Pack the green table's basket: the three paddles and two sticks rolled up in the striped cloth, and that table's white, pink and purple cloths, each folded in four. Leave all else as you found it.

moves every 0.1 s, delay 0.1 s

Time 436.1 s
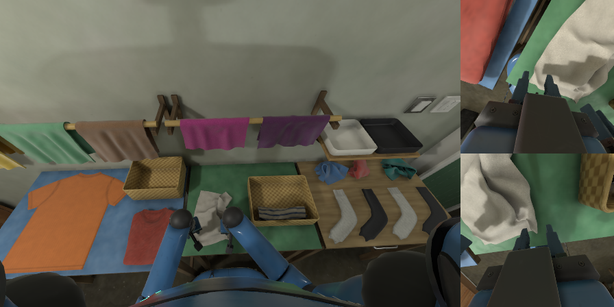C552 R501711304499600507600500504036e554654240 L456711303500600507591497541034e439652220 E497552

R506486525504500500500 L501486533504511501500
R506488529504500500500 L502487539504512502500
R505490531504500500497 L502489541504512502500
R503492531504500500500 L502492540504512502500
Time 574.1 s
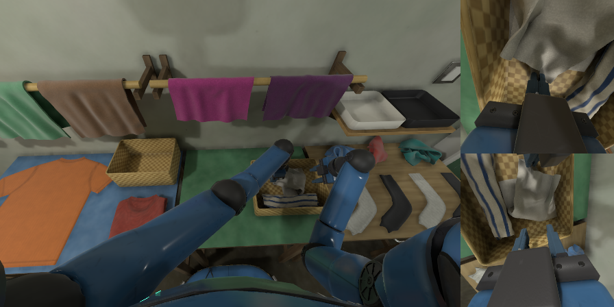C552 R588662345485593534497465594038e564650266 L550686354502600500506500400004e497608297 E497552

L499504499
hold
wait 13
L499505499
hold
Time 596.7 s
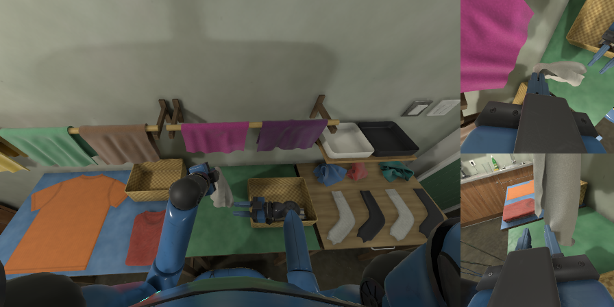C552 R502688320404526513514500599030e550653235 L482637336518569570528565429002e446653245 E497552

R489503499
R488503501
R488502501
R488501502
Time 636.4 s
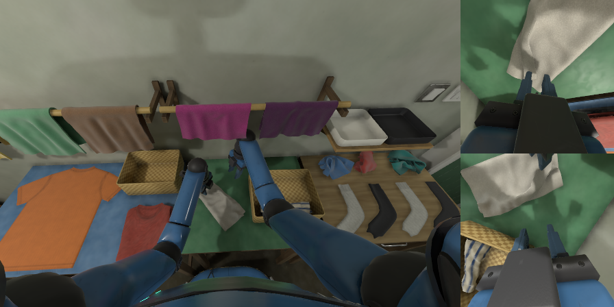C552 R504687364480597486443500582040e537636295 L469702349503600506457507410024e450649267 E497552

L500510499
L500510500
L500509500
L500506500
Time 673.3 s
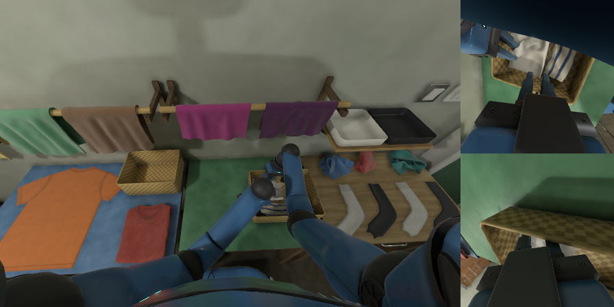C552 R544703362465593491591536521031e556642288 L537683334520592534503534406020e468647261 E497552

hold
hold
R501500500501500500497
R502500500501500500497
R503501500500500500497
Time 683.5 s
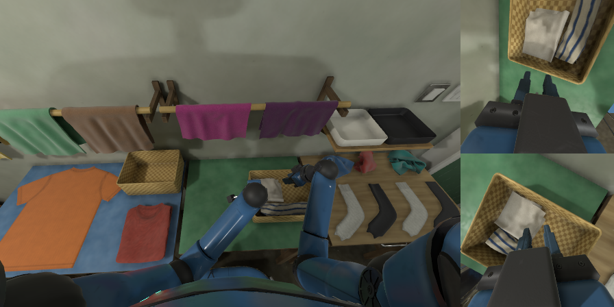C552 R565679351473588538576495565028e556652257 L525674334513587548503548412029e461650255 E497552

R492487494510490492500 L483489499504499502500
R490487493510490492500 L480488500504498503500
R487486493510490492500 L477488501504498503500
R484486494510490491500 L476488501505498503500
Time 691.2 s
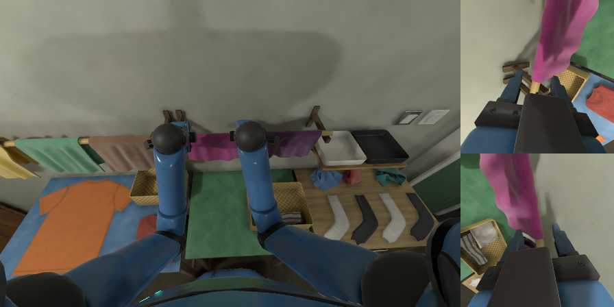C552 R510619365498571571497429571061e531643282 L460619363497571570503570429059e452644279 E497552

R503509507500500500489 L502512509
R503509508 L501512510
R502509509 L501511509501500500496
R502508507 L501510507
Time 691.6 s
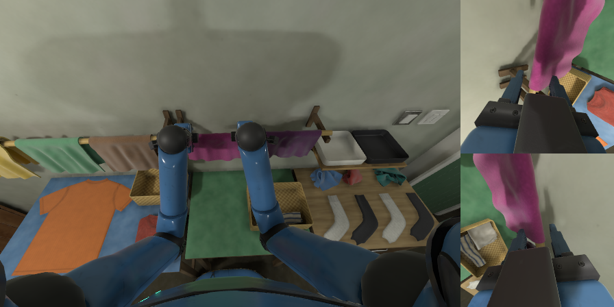C552 R511623368498571570497430571050e533643281 L460624367497571570503570429052e452645277 E497552

R502506504 L501507505
R501502502 L501503502
L500500500
hold
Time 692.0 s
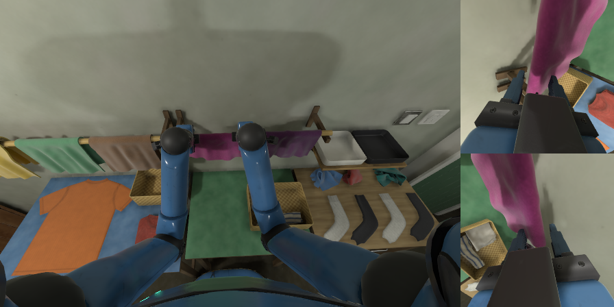C552 R511625370498571570497429571050e534644280 L461627369497571571503571429052e451645276 E497552

hold
hold
hold
R500500500500500500497 L500500500500501500497
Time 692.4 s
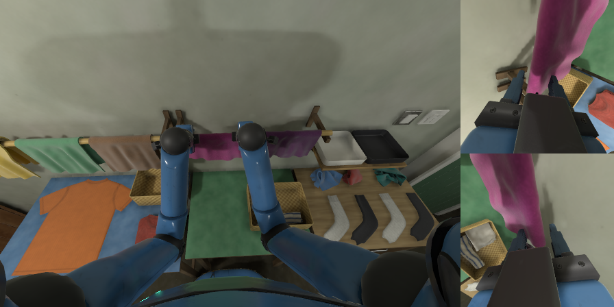C552 R511625370498571571497429571050e534644281 L461627369497571571503571430052e451645276 E497552

hold
hold
hold
R500500499500500500497 L500499499500500500497
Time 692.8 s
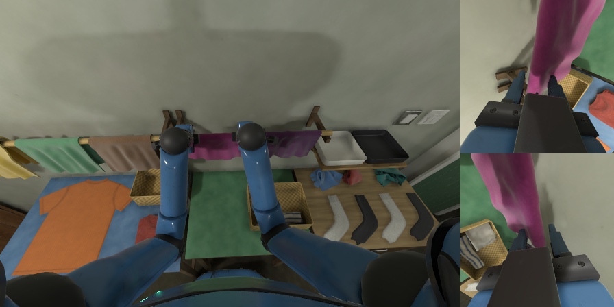C552 R511625370498571571497429571047e534644281 L461627369498571571502571429049e451645276 E497552

hold
R500499500500500500497 L500500500500500500497
R500499500
R500500500500500500497 L500500500500500500497
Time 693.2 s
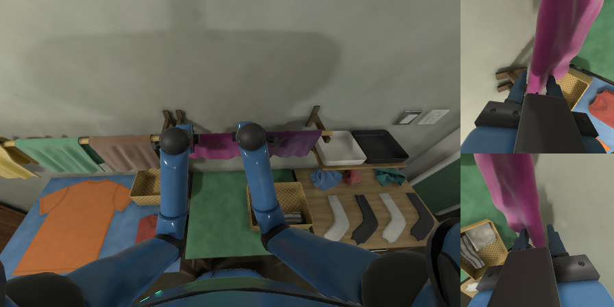C552 R511625370498571571497429571041e534644281 L461627369498571571502571429043e451646276 E497552

hold
R500500500500500500497 L500499500500500500497
hold
R500499499500500500497 L500500499500500500497
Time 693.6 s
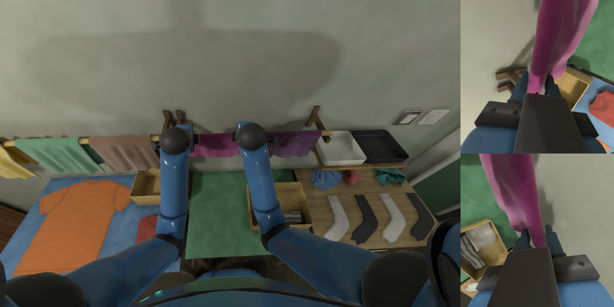C552 R511625370498571570497429571035e534644281 L461627369498571571502571429037e451645276 E497552

hold
R500499500500500500497 L501499500500500500497
R500500500
R500500500500500500497 L500500499500500500497
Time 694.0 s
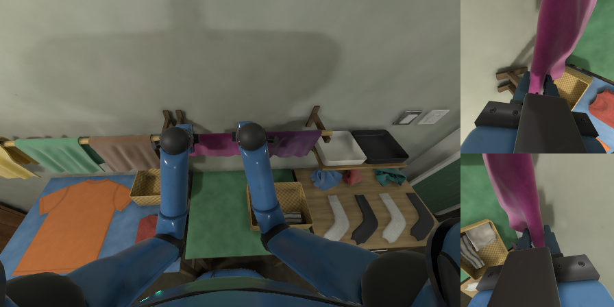C552 R511625370498571570497430571029e534644281 L461627369498571571502571429031e451645276 E497552

hold
R500499499500500500497 L500501499499500500497
hold
L500502498500500500497
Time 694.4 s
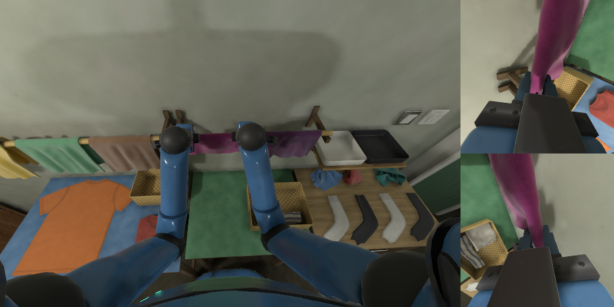C552 R511625370498571570497430571025e534644280 L461627369498571571502571429027e451645276 E497552

hold
L500502498
hold
hold
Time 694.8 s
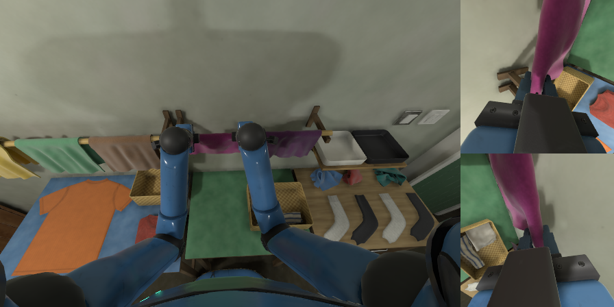C552 R511625370497571570497430571025e534644280 L461626369498570571502571430026e451645276 E497552

hold
hold
hold
R500498498
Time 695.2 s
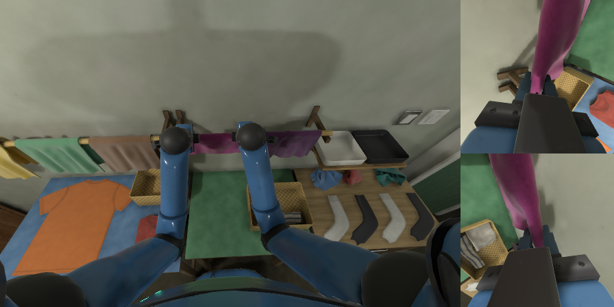C552 R511625370497571570497430571025e534644280 L461626369498570571502571430026e451645276 E497552

hold
hold
hold
hold
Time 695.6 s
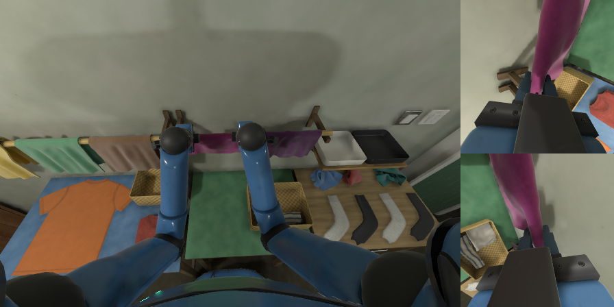C552 R511625370498571570497430571025e534644280 L461626369498570571502571430026e451645276 E497552

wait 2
R500499499501500500500 L500503496
R500498499 L500504495499499499510
L500506494498499499500
R500498499501501501500 L500507492
hold
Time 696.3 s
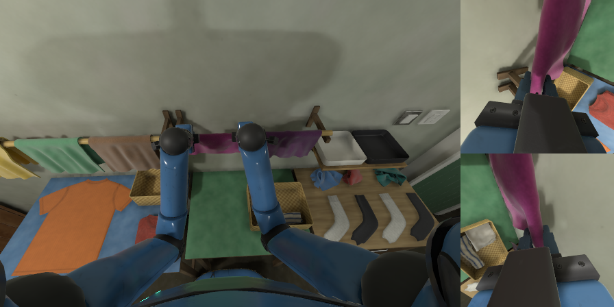C552 R511625369497571571497429571025e534644280 L461627369498570572503572430028e451646275 E497552

hold
R500498499 L500502496
R500497498 L500501494
L500501494
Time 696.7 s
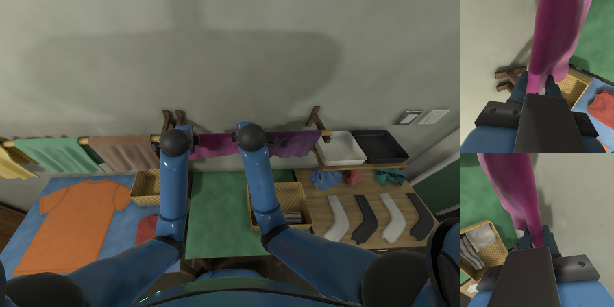C552 R511625370497570571498429570025e534644280 L461627368498570571503571430038e451646274 E497552

R500497498 L500500494
R500496497 L500499493
L500499493499500500500
L500499493
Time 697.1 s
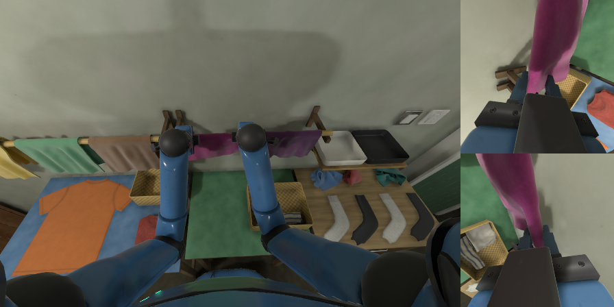C552 R511625369497570571498429570025e534644280 L461627367498571571503571430038e451646274 E497552

R500497498 L500499493
L500499496
R500497498 L500499498
L500498500499500500497
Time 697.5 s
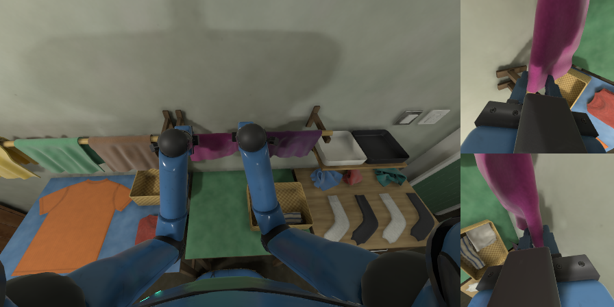C552 R511625369497570571498429570025e534644280 L461626366498571571503571429037e451646274 E497552

L500497501
L500498501
hold
L500500500500500500497
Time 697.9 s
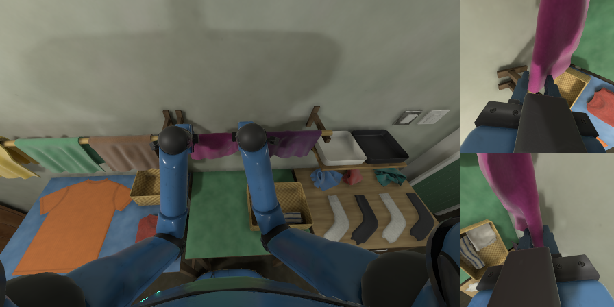C552 R511624369497570571498429570025e534644280 L461625367498571570503570429034e452645277 E497552

hold
L500499500500500500497
R500499500500500500500
L500500499500500500497
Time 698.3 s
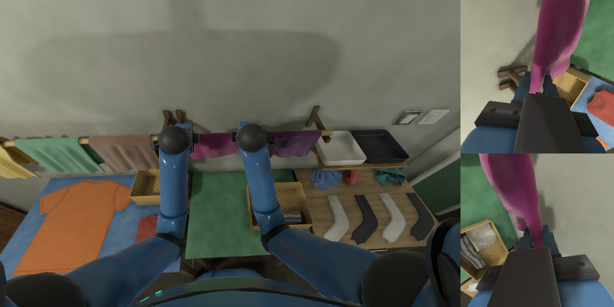C552 R511624369497570571498429570025e534644280 L461625367498571570503570429029e452645277 E497552

R500500500 L500500500
L500500499
hold
hold
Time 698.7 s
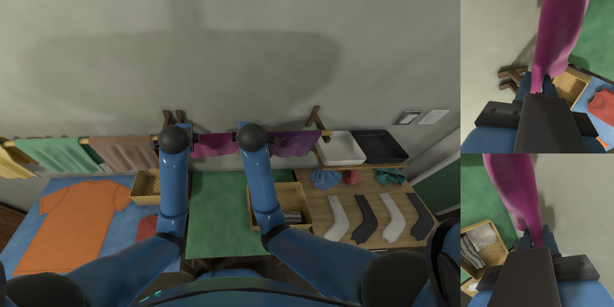C552 R511624369497570571498429570025e534644280 L461625367498571570503570429026e452645277 E497552

hold
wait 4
R500500500500500500497 L500500499500500500497
R500500500500500500497
R500499500500500500497 L500501499499500500497
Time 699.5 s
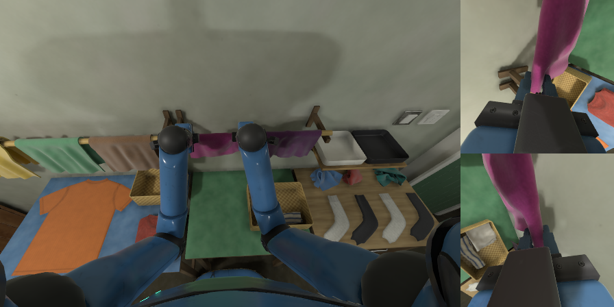C552 R511624369497570571498429570025e534644280 L461624367498571571502571429026e452645277 E497552

R500499500500500500497 L500501499499500500497
R500500500500500500497 L500501499500500500497
R500500500500500500497 L500501499500500500497
R500499500500500500497 L500501499499500500497
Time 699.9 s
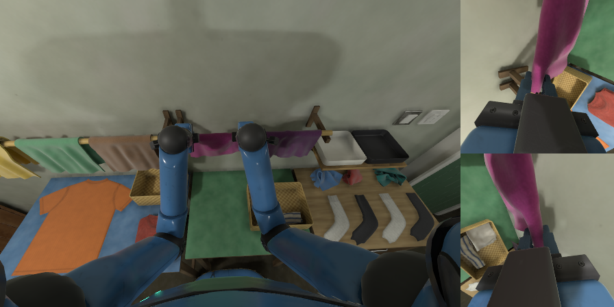C552 R511624369498570571498429570025e534644280 L461624367498571571502571429025e452645277 E497552

R500499500500500500497 L500501499499500500497
R500500500500500500497 L500501499500500500497
R500500500500500500497 L500501499500500500497
R500499500500500500497
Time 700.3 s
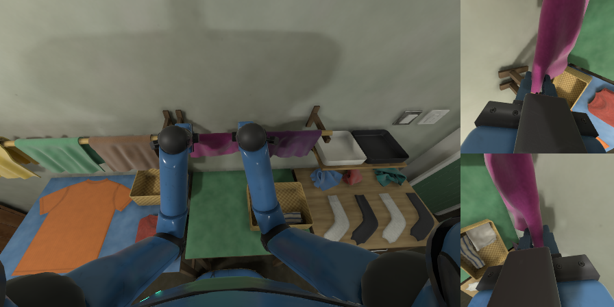C552 R511624369498571571498429571025e534644280 L461624367498571571502571429025e452645277 E497552

R500499500500500500497
hold
R500499499 L500500498
hold
R500498498500500500497
L500499497499500500497
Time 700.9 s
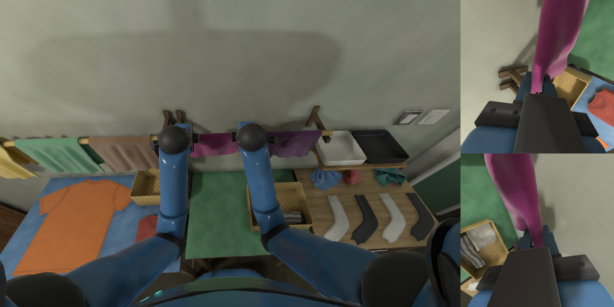C552 R511624369498571571498429571025e534644280 L461624367498571571502571429025e452645276 E497552

R500497498501500500497 L500499497499500500497
L500498496500500500497
R500496497
L500498496500500500497
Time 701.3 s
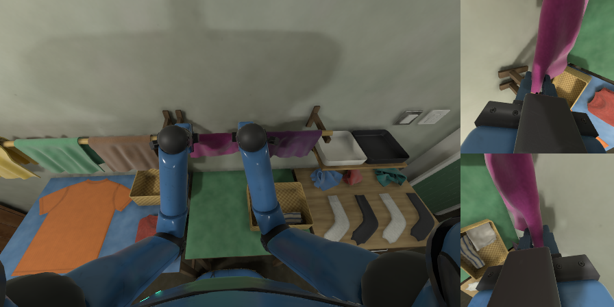C552 R511624368498571571498429571025e534644280 L461624366498571570502570429025e452645276 E497552

R500496497 L500497496500500500497
R500496496 L500497495
R500495496 L500497495500499500497
L500497496500499500497
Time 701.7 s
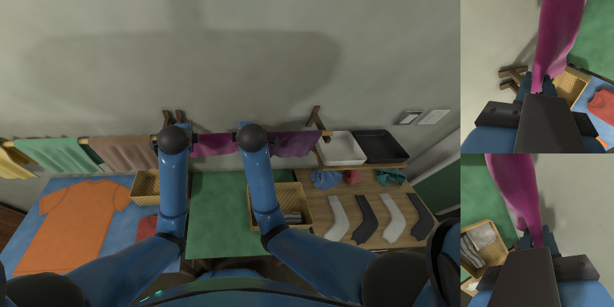C552 R511624368497571571498429571025e534644279 L461624366498571570502570429025e452645276 E497552

R500496496 L500497496500500500497
R500496496 L500497495500500500497
R500496497 L500497496500500500497
R500497497500500500497 L500498496500500500497
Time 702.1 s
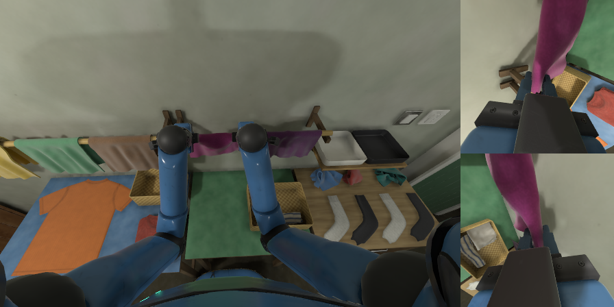C552 R511623367497570571498429570024e534644280 L461623366497571570503570429025e452645277 E497552

R500497498500500500497 L500498496500500500497
R500498499500500500497 L500499497499500500497
R500499500500500500497 L500500498499500500497
R500500500500500500497 L500500500500500499497
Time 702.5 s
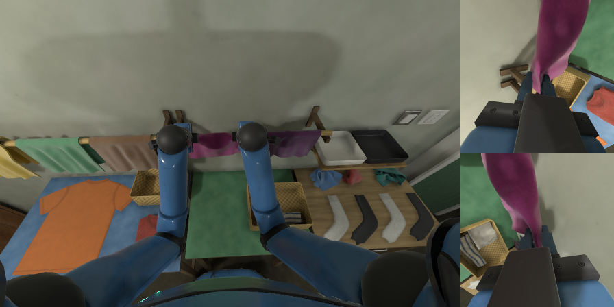C552 R511622367497571571498429570021e533644281 L461622365497571570502570429022e452645278 E497552

R500500500500500500497 L500501500500500499497
R500500500500500500497 L500501499499500500497
R500500500500500500497 L500501499499500500497
R500500500500500500497 L500500500499500500497
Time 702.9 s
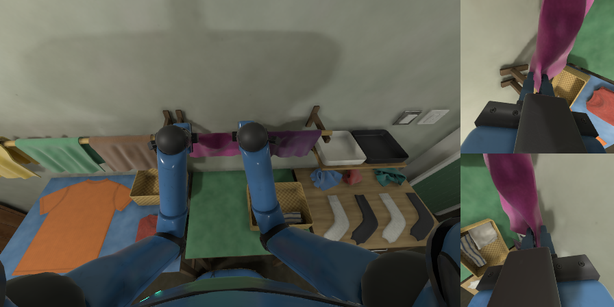C552 R511621367497570571498429570015e533644281 L461622365498571570503571429016e452645278 E497552

R500500500500500500497 L499500500499500500497
R500500500500500500497 L500500500500500500497
R500500500500500500497 L500500500500500500497
R500500500 L500500500500500500497
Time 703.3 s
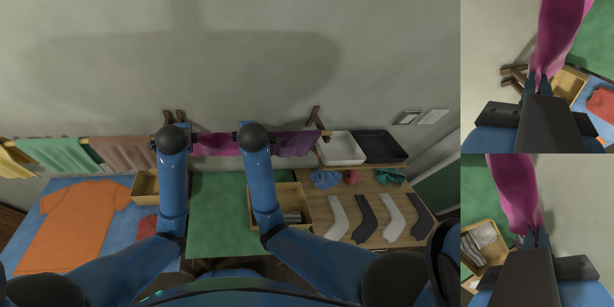C552 R511621366497570571498429570008e533644281 L461621364498571570503570429011e452645278 E497552

R500499500500500499497
R500499500 L500500500499500500497
R500499500500500500500
R500499500 L499498502
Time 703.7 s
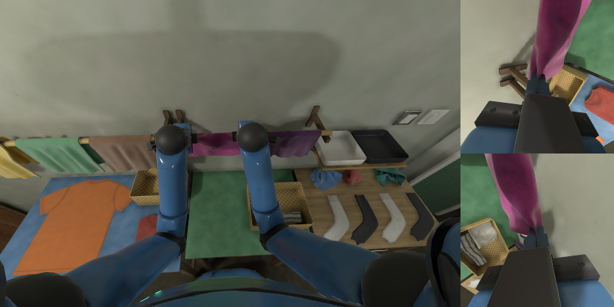C552 R512621366498570571498429570006e533643281 L461621364498572569503569428004e452645278 E497552

L499498503501500500500
L500499503
hold
hold
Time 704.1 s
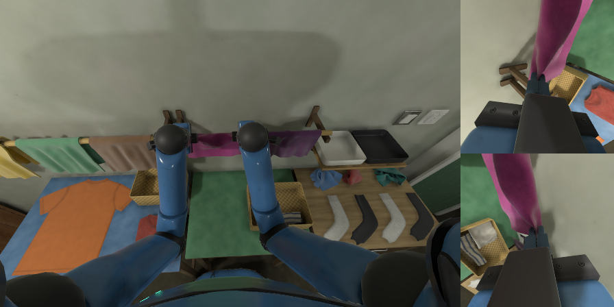C552 R512621366498570571498429570006e533643281 L461621363498572569503569428004e452644278 E497552

hold
hold
R501501502
hold
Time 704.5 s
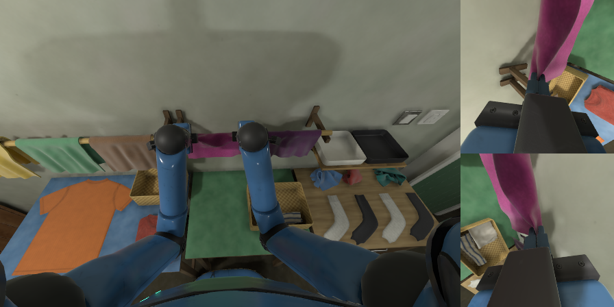C552 R512621366498570571498429570006e533643281 L461621363498572569503569428004e452644278 E497552

R500501502
hold
hold
hold
hold
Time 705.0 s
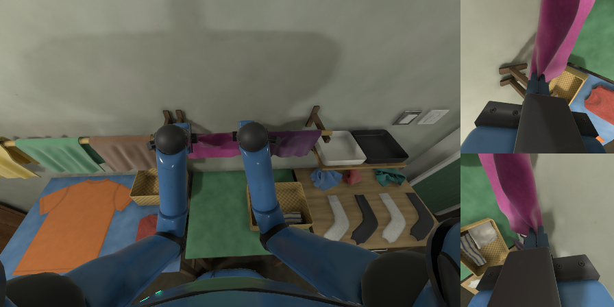C552 R512621366498570571498429570006e533643282 L461621363498572569503569428004e452644278 E497552

hold
hold
hold
hold
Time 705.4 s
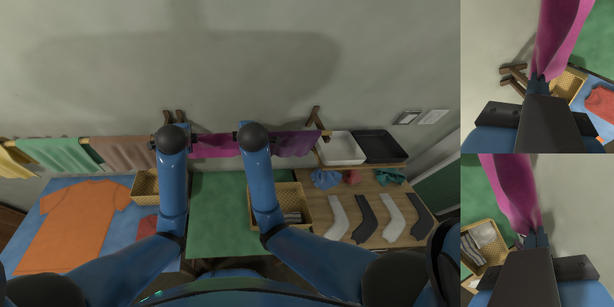C552 R512621366498570571498429570006e533643282 L461621363498572569503569428004e452644278 E497552

hold
R500500496 L500499499502500500500
R501500491501500500500 L501498494503500500500
R501500487 L501498490503500500497
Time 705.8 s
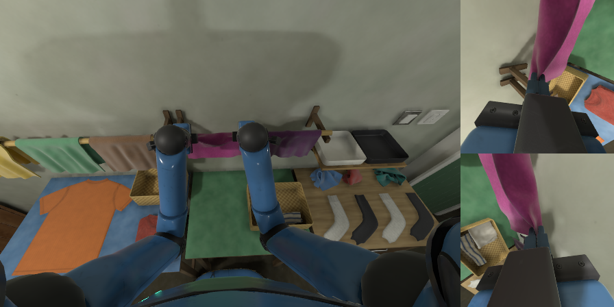C552 R512621365498570571498429570006e533644281 L461621363498571570503570429003e452645277 E497552

R500499484501500500500 L501498487503500501500
R500498483502499500500 L501497485503501501500
R501499484 L501498485502501500506
R501501485501500500500 L501501486502500500500
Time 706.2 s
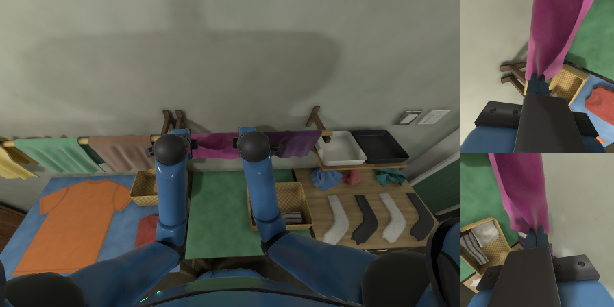C552 R512621359497569573497427569006e534646276 L461620357497568573502573432003e452647272 E497552

R501504487 L500504487
R501507488501500500500 L500507488501500500500
R501509488502500500500 L501509488501500500500
R500511487 L501511487501500500500
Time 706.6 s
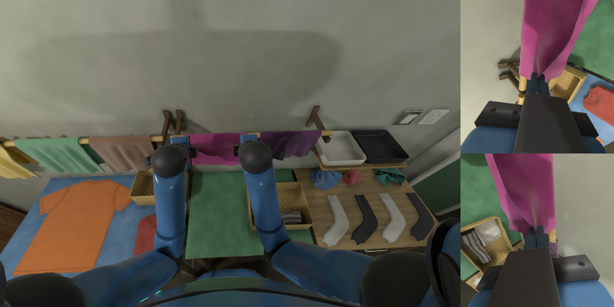C552 R512622353497567574497426567006e536648270 L461622352498567575502575433003e451649265 E497552

R501512487501500500500 L501512487501500500500
R501513488 L501513488501500500500
R500514489501500500500 L501513489501500500500
R500513491 L500514490
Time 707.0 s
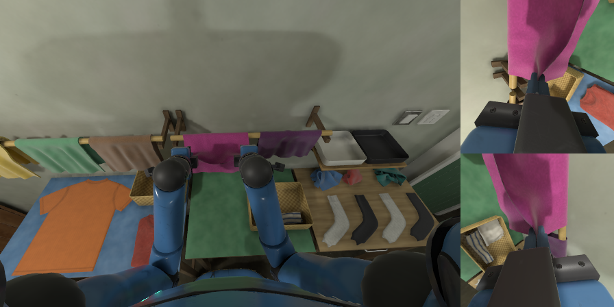C552 R512628347497566575497425566006e540651261 L462627346498565576502576435003e448652255 E497552

R501513491 L500514491
R500514491 L500514491
R500515491499500500500 L500514491
R501515491 L501514491499500500500
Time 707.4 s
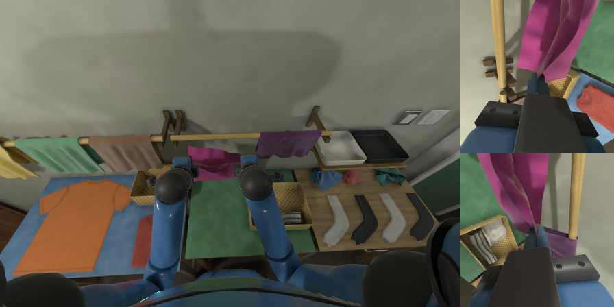C552 R512634343497565576497424565006e545653252 L462634342497565576502576435003e445653245 E497552

R501515492 L501515492
R500516493499500500500 L500517493
R500517494 L500517495499500500500
R500518496498500500500 L500518496498500500500
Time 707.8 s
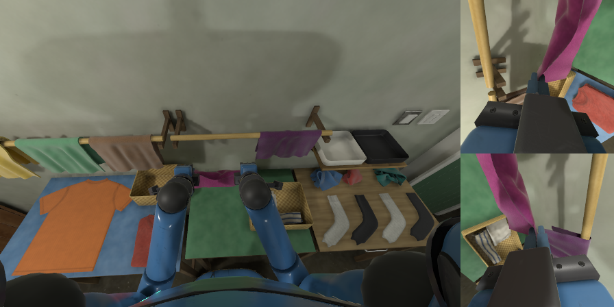C552 R513641340497567575497425567006e549654246 L462641338497566575502575434003e442654237 E497552

R500520497497500500500 L500520497498500500500
R500522498497500500500 L500522497497500499500
R500523498497500500500 L500523497496500499500
R501523497496500500500 L500522498496500500500
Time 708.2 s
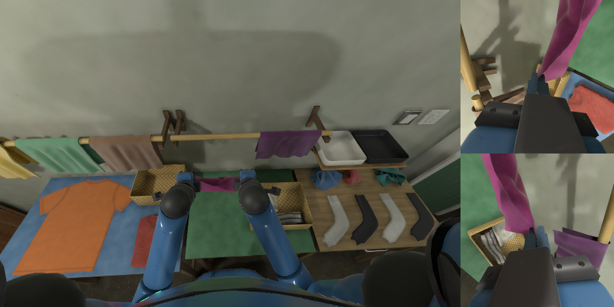C552 R513650338497569572497428569006e552654241 L462650337498569573503573432003e441653231 E497552

R501520498496500500500 L500520498496500500500
R500516499496500500500 L500517498496500500500
R500513499497500500500 L500513499497500500500
R500507499 L500507499
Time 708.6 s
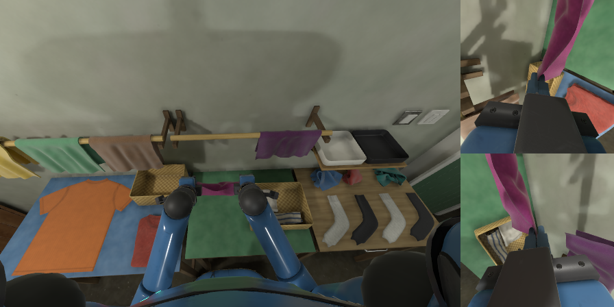C552 R513659338497573568498432573006e553654239 L462659336498573568503569427003e440653229 E497552

hold
hold
hold
hold
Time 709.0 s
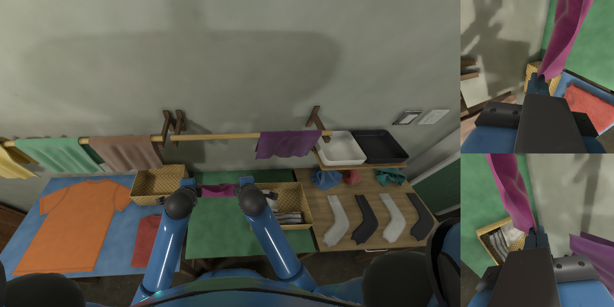C552 R513661337497574567498433574006e554654239 L462661336498574568503568426003e440653229 E497552

hold
R500499499
hold
hold
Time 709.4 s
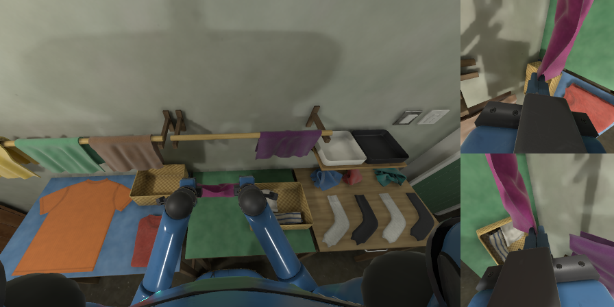C552 R513661337497574567498433574006e554654238 L462661336498574568503568426003e440653229 E497552

L500500500
hold
hold
hold
